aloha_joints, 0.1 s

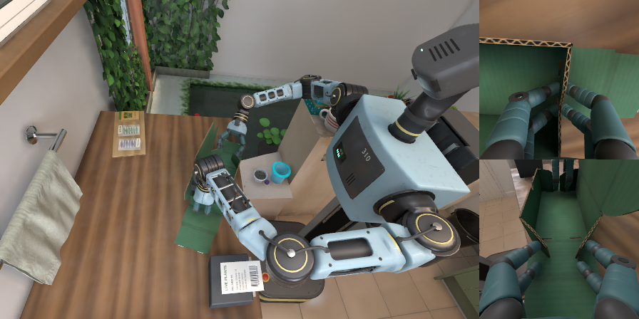R joints 0 66 -20 105 114 -53 15, 432 -221 35, 22 78 -58, 96 -27 0, 62, tips 18 -34 131, 19 45 131, -19 36 131, -19 -36 131. L joints 75 14 -89 72 76 -83 -43, 512 27 20, 0 0 -100, 21 98 0, 0, tips 19 8 128, 19 -4 127, -19 -5 128, -19 7 128. Torso joints 687. Base. Camera 521 400 743, -14 -63 -76, -98 1 18
[1.302, 0.236, -1.551, 1.264, 1.328, -1.452, -0.743, 0.00, 0.019, 0.008, 0.128, 0.019, -0.004, 0.127, -0.019, -0.005, 0.128, -0.019, 0.007, 0.128, 0.006, 1.146, -0.345, 1.837, 1.984, -0.923, 0.262, 0.56, 0.018, -0.034, 0.131, 0.019, 0.045, 0.131, -0.019, 0.036, 0.131, -0.019, -0.036, 0.131, 0.687, 0.000, 0.000, 0.000]

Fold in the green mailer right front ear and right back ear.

[1.300, 0.234, -1.551, 1.259, 1.329, -1.450, -0.746, 0.00, 0.019, -0.015, 0.114, 0.019, 0.028, 0.100, -0.019, 0.029, 0.096, -0.019, -0.029, 0.099, 0.011, 1.143, -0.349, 1.839, 1.979, -0.923, 0.268, 0.50, 0.018, -0.031, 0.130, 0.019, 0.036, 0.131, -0.019, 0.029, 0.130, -0.019, -0.029, 0.130, 0.687, 0.000, 0.000, 0.000]
